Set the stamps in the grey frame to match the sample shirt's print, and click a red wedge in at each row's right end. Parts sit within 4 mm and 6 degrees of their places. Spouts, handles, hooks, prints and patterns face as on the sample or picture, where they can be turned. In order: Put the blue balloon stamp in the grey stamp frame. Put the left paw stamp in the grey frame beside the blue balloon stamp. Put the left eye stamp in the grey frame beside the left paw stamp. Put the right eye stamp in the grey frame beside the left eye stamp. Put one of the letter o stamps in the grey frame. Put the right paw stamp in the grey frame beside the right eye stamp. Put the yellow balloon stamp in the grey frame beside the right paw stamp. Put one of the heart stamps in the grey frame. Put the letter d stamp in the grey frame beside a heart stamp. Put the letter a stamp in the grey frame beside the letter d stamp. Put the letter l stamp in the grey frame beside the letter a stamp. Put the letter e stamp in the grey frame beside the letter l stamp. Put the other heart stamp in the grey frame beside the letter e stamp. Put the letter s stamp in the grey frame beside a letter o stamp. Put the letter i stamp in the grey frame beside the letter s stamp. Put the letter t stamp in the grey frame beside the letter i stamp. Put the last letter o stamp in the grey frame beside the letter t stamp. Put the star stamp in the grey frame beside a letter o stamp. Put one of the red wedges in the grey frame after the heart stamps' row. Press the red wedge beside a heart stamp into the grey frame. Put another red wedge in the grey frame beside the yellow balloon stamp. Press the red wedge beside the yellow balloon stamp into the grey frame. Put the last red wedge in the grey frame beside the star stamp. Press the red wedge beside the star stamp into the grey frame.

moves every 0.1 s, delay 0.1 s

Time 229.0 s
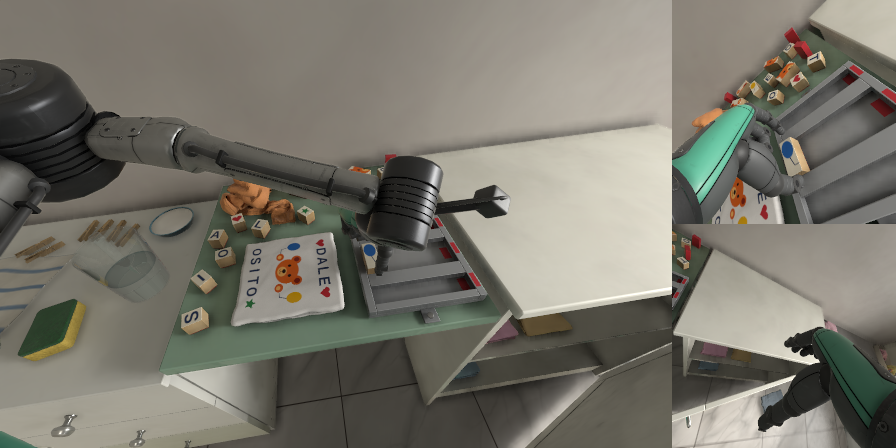C544 R612516258499600500524500597096t515488623i521606624m504606625r487607622l472604602e600504159 L509580318494600503510504401044t515494624i515414625m507456568r490459560l478460554e430517302 E515528

L483487536500519507500m500500506l500500503
L477494549500525509500r500500504l500500502
L472500558501530510500r500500502
L471500561502532511500r500500502
L470500562503533511500r500500502l501500501e473505489
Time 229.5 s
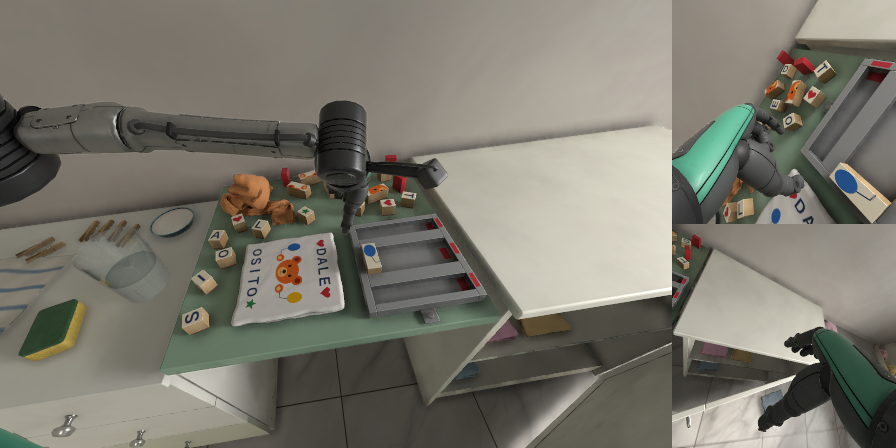C544 R613516258499600500524500597096t515488623i521606624m504606625r487607622l472604602e601504159 L498577342482598508467502406044t515493624i515413625m507456574r490460565l478460558e415517297 E515528

L470500562505533510500e478504490
L469500561506533509500
L469501561507533509500l500501501
L470501559508532508500
L472502555509530507500
